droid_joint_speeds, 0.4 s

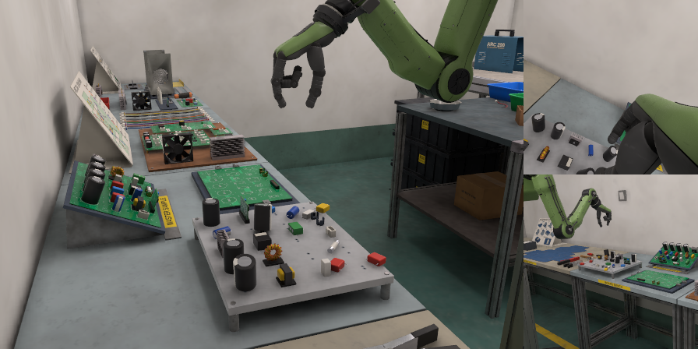R joints 9 6 124 -94 16, 495 -187 264, 6 6 -100, 97 -23 4, 21, tips 15 22 124, 16 72 125, 6 44 74, -10 40 65. Torso joints 894. Base. Camera 862 561 414, -35 -88 -33, -93 38 -2

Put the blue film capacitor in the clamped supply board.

[-0.03, 0.22, 0.13, -0.02, 0.66, 0.74, 0.000, 0.000, 0.000, 0.000, 0.000, 0.000, 0.000, 0.000, 0.000, 0.000, 0.000, 0.000, 0.000, 0.000, 0.000, 0.000]
